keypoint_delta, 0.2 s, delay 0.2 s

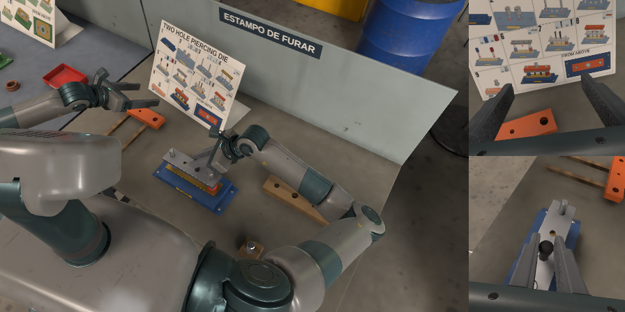R -133 887 578, -67 70 23, 32 0 95, 21. L -319 846 829, 58 57 58, 71 0 -70, 100. Base. Camera 1051, -1 83 56, 100 1 0

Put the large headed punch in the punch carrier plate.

R500532499503500511496500489 L500500500 B500500500
